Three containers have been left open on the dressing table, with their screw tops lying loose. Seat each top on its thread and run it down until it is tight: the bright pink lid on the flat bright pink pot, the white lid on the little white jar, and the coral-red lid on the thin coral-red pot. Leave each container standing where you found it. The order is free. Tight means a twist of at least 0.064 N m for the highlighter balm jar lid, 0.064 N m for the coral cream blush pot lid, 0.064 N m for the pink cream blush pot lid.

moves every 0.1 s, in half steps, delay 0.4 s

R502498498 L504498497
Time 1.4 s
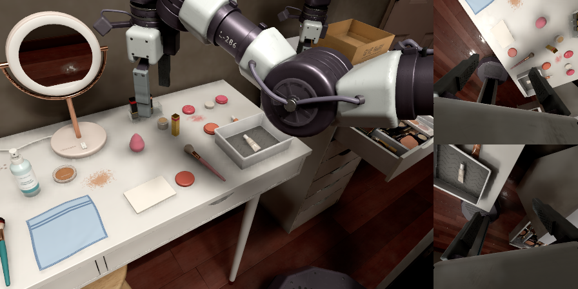C541 R568604457500600500519500598104e613496476 L474586375500600500519500598104e532551332

hold
R498500498501500504500
R490504499501500510500 L501498496
R480510501500500516500
R470514502501498522500
R460516504502500528500
R452516505504500532500
R444518506507502535500
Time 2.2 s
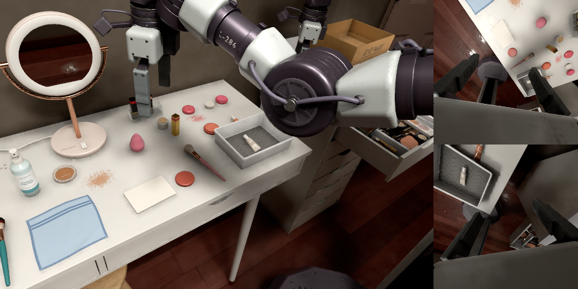C541 R566605457494600500519501598104e616499477 L474586375500600500519500598104e532551332

R438518507508504539500e545574492
R434516507510508541500e551592487
R434514505514512540500e547614477
R432514501515516538500
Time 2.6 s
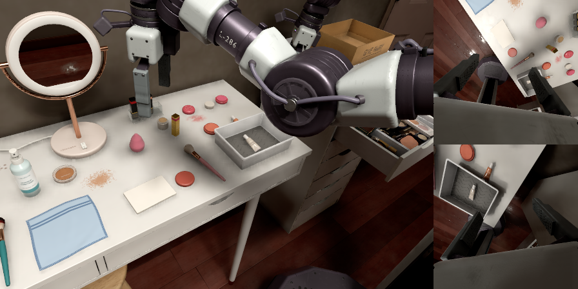C541 R556609459474596502518503598104e624510477 L474586375500600500519500598104e532551332

R433514497515518534500
R436514493514522530500
R443514486513524524500e508636438
R448516473511526519500e494638426
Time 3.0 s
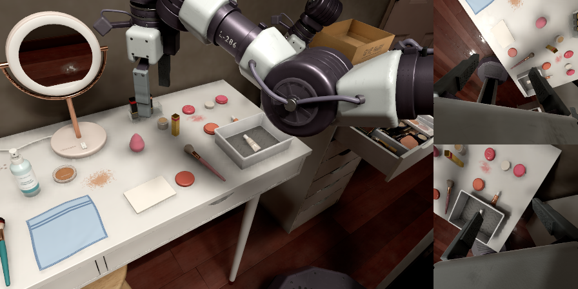C541 R542613460450586513525501597104e633530474 L474586375500600500519500598104e531551332

R452518460508526511500e477632418
R456520446503524504500e462622414
R458520431500522498500e449612408
R462518418495518495500e443596407
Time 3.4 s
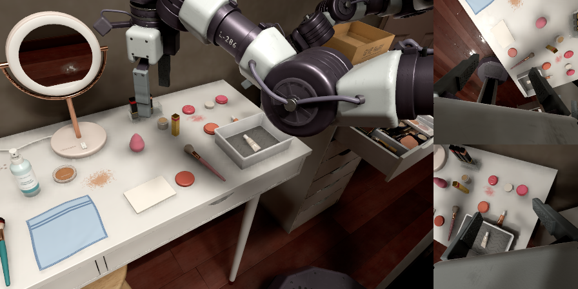C541 R530617458440574529541498591104e635557462 L474586375500600500519500598104e531551332

R465514406491514491500e436582406
R468508401488510488500e433566410
R471504397488506486500e429554413
R477500394486502486500e432544419
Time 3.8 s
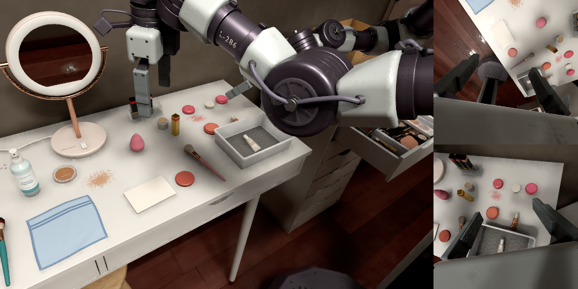C541 R521621445445575537554498584104e626579444 L474586375500600500519500598104e531551332

R480494402486498488500e439534426
R483492409486496488500e446526429
R487488421488496489500e453516440
R491490435491496491500e461510453
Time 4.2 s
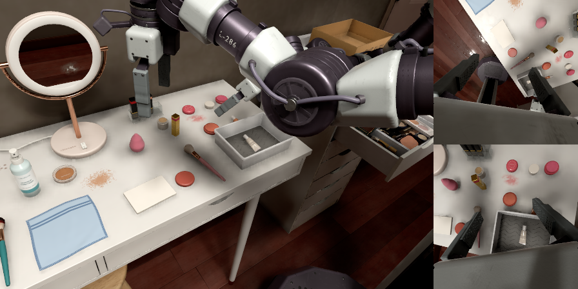C541 R515623425454583533558500582104e613590427 L474587375500600500519500598104e532551332

R495492452493496493500e471506466
R496494472
hold
R501498496
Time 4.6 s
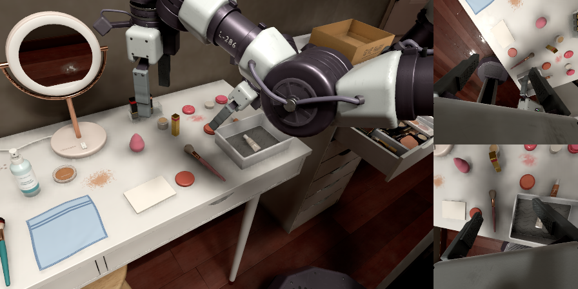C541 R512621409460588524556502583104e604594416 L474586375500600500519500598104e532551332

hold
hold
hold
hold
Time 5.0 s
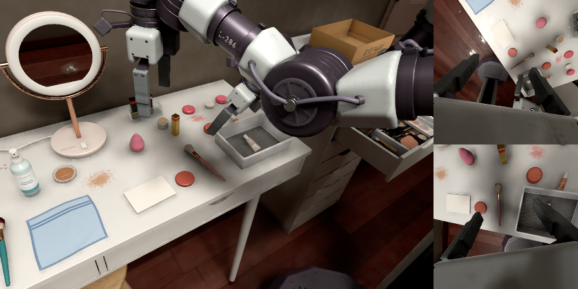C541 R512620406461589522555503584104e602595414 L474586375500600500519500598104e532551332

hold
R504496497
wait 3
R495508491501490494460 L496498486500498500500
R483520482502478486500 L486498472500494500500
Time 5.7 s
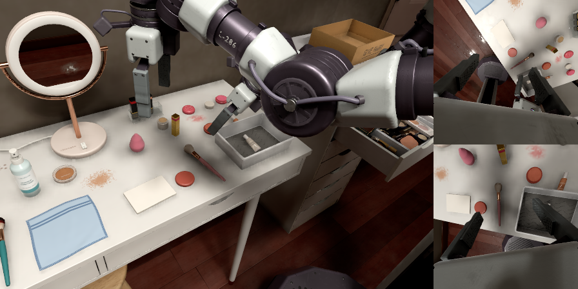C541 R512620406461589522555503584104e602595414 L474586375500600500519500598104e532551332

R467540468502462473500 L471498450500490500500
R456556458503450465500 L458498431502486500500
R448568449501440462500 L450500418502484500500
R446570447497438462500 L450500416500484500500
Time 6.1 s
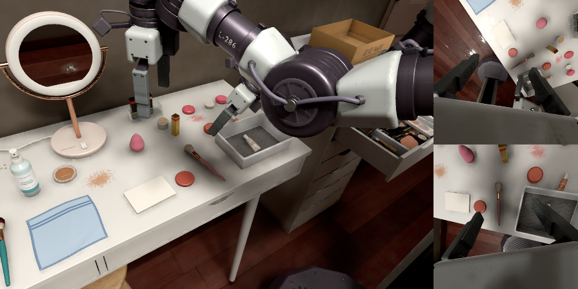C541 R511622405464591520549500587094e600595410 L473586373500600500517500598104e531551331

R446570447493436463500 L450498416498482500500
R448568449489438467500 L452496418500482502500
R453558454491450477500 L457496425500484502500
R462548461492466487500 L465498438500488500500
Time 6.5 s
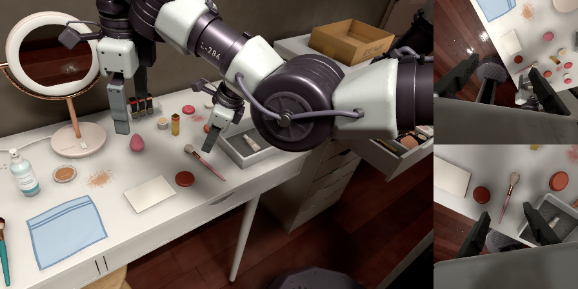C541 R500636396483598510511492599064e584593395 L463587358501600500507500600104e526551323

R477528477497482494500 L478496461498492500500
R491512491 L493498481
L503498494
hold
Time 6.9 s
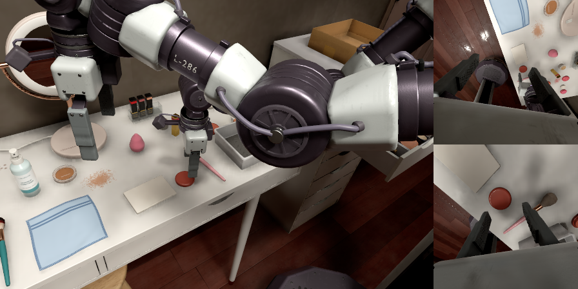C541 R490648386499600500475500597064e566584389 L453587343500600500496500600104e521548316

hold
hold
hold
L502498500
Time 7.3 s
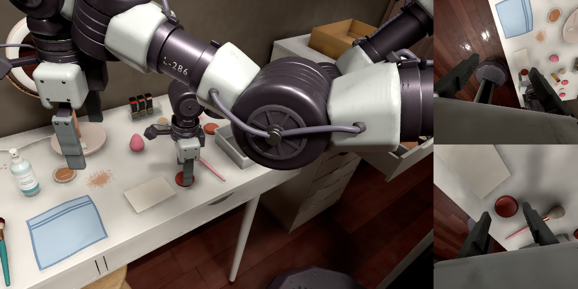C541 R489650385500600500472500596064e564583389 L452586341500600500495500600104e520547315

hold
hold
hold
R502506502
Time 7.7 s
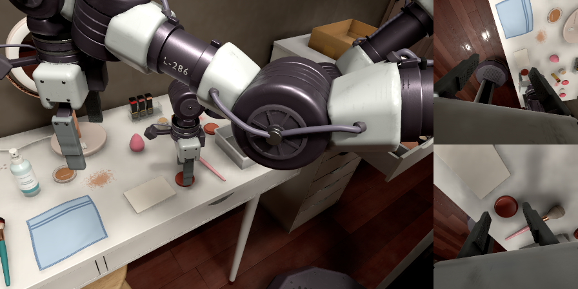C541 R489650385500600500472500596064e564583389 L452587341500600500495500600104e520547315

R502516502
R502524502
R502524500
R504520499
R504512499
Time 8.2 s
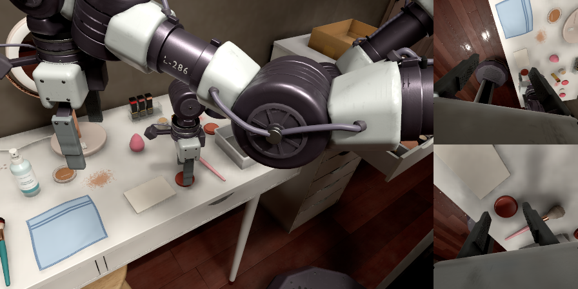C541 R489651385500600500472500596064e564582390 L452586341500600500495500600104e520547315

hold
R502500500
hold
R502498500500500500476
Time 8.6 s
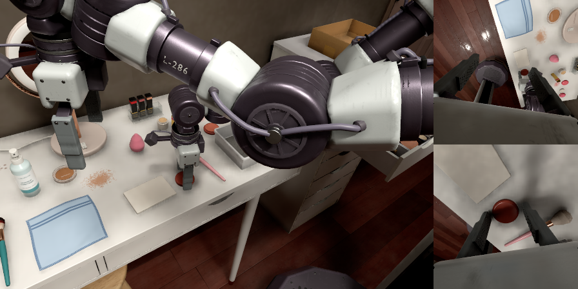C541 R489656385500600500472500596064e563582390 L452586341500600500495500600104e520547315

hold
R502498500
hold
hold
hold
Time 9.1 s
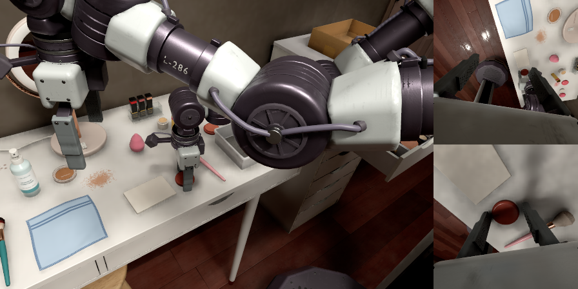C541 R489657385500600500472500596062e563582390 L452587341500600500495500600104e520547315

hold
hold
hold
hold
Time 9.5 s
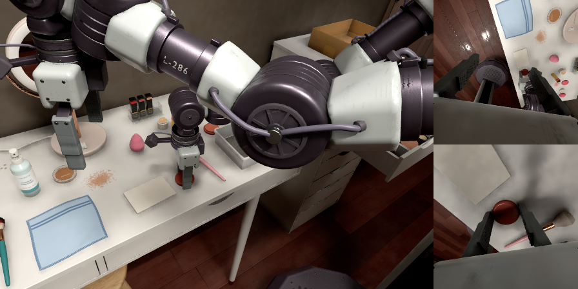C541 R489657385500600500472500596052e563582390 L452586341500600500495500600104e520547315

R500482516500490500500
R499460536500474500500
R498434569498454500500
R501418591498440500500
R507430608500430500500
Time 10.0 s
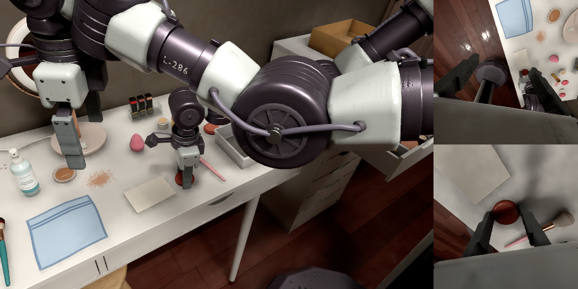C541 R489657385500600500472500596051e563582391 L452586341500600500495500600104e520547315

R517456611500426500500
R529480609500426498500
R539492606500426500500
R550496600502428500500
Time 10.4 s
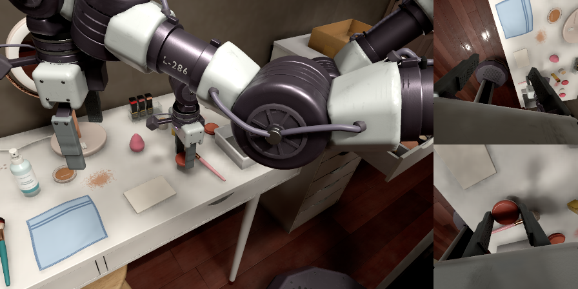C541 R488643400499600499442500581051e563581397 L452586341500600500495500600104e520547315

R560498595502432500500
R562500580500446500500
R557504563500462500500
R539504537500480498500
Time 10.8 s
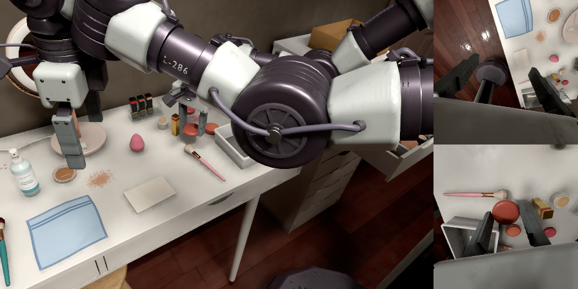C541 R494640422500600499409500541051e564580407 L452587341500600500495500600104e520547315

R523502517
hold
hold
hold
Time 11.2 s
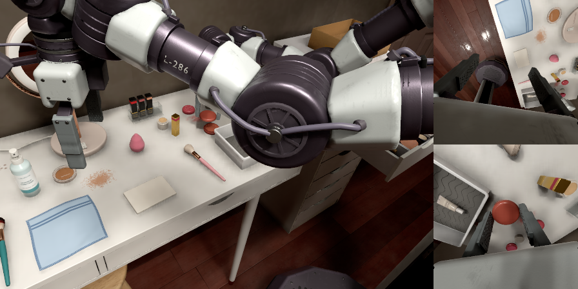C541 R505641438499600499400499508051e568581411 L452586341500600500495500600104e520547315

hold
hold
hold
R503496494
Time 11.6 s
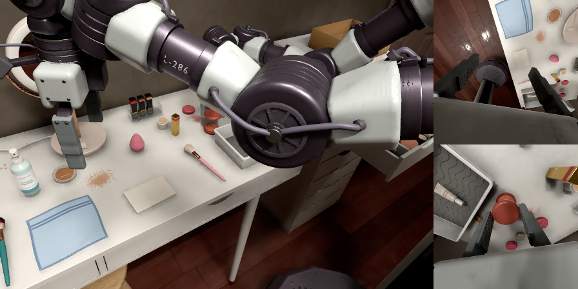C541 R506641439500600499400501507051e568581412 L452586341500600500495500600104e520547315

hold
hold
R502496498
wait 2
R502512500
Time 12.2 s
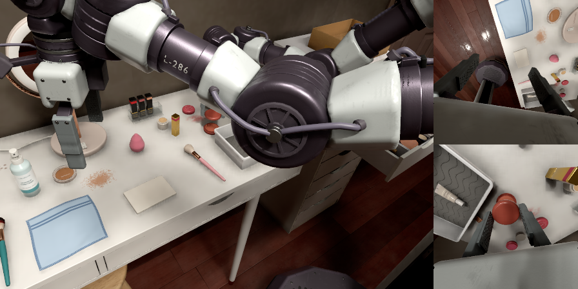C541 R507641439500600499400500507051e568582411 L452586341500600500495500600104e520547315

R502526502502500502500
R505538503
R505540503
R504538501
R504530499
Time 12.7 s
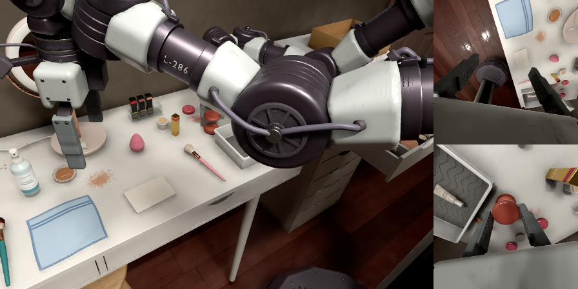C541 R506644439501600500400501507051e569582414 L452586341500600500495500600104e520547315

R502520498
R502512498
R502506498
hold
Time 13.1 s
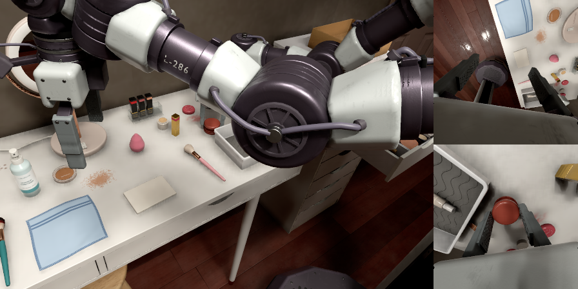C541 R507652440500600500400500507051e572581419 L452586341500600500495500600104e520547315

hold
hold
R504504497500508500500
R506508497500522500500
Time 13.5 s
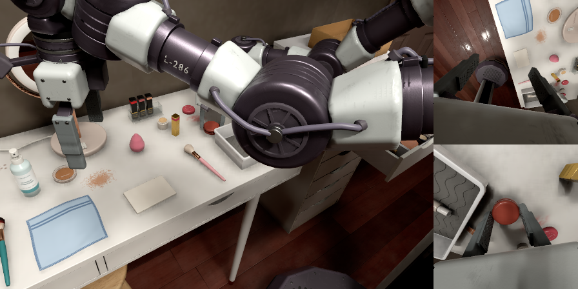C541 R507654440499600500400499507051e573581420 L452586341500600500495500600104e520547315

R506512497500546500500
R507514495498572500500
R507514495498594500500
R509516495498604498500
R509516495498608498500
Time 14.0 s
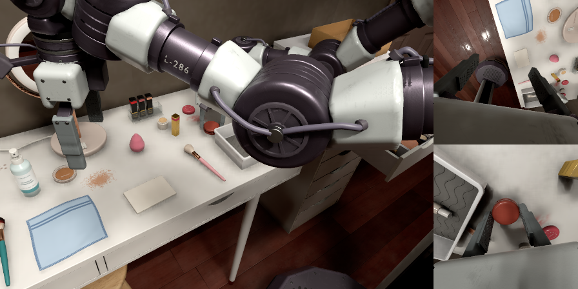C541 R506654440499600501401499517051e573582419 L452586341500600500495500600104e520547315

R509516495498608498500
R509518495498608498500
R511518492498608500500
R511518492498608500500
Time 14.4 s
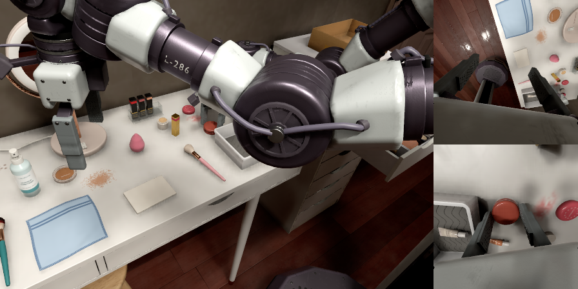C541 R506654440499600500431499573051e575585414 L452586341500600500495500600104e520547315

R511518492498610498500
R511518492498610498500
R511518492498608498500
R511518490498608498500
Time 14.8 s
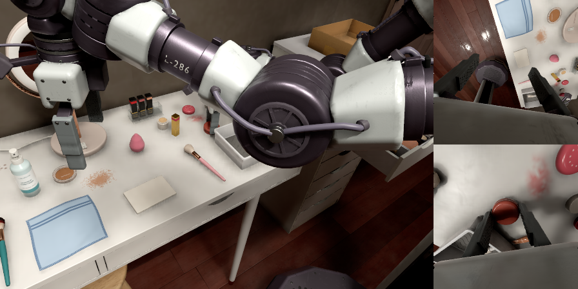C541 R506654440499600501499499600051e576587409 L452586341500600500495500600104e520547315

R511520490496608499500
R509518491496608499500
R509518491498608498500
R509520491498608500500
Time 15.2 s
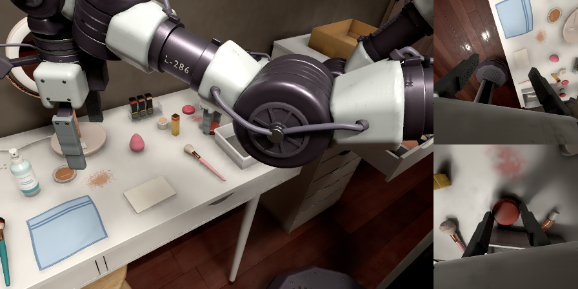C541 R506654440499600501568500574051e575587407 L452586341500600500495500600104e520547315

R509518491496608501500
R507518491496608501500
R507518491498608500500
R507518491498608500500
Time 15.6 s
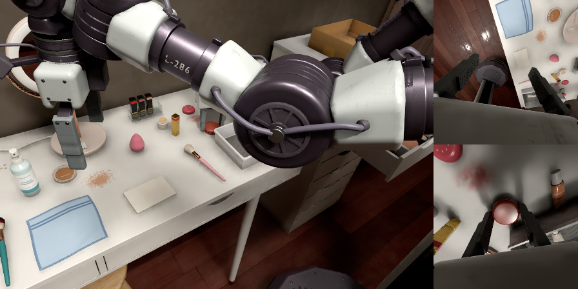C541 R507654440500600501600500508051e572586405 L452586341500600500495500600104e520547315

R507518493498608500500
R505518493498598500500
R505516493498584500500
R505516493498570500500
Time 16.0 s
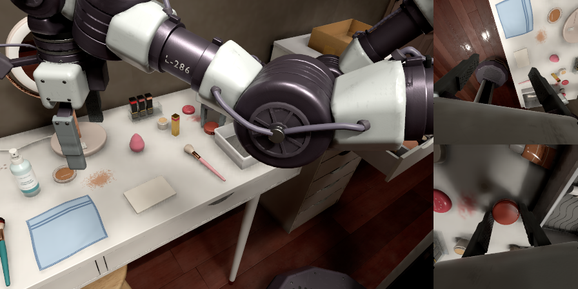C541 R507654440500600501579501438051e566582403 L452586341500600500495500600104e520547315

R505516493500556500500
R505516493500546500500
R505516493500544502500
R505516493498536500500
